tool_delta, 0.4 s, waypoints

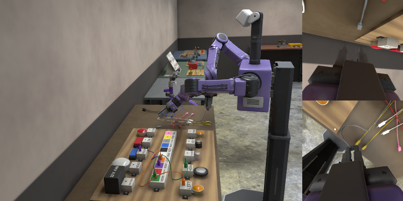R 346 597 1778, -7 100 -5, -64 0 77, 12. L 34 660 1822, -79 61 -3, 3 -1 -100, 31. Base. Camera 749, -1 29 96, 100 4 0

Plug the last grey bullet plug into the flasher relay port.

R500500500500500500488 L554511546491491492500 B500500500
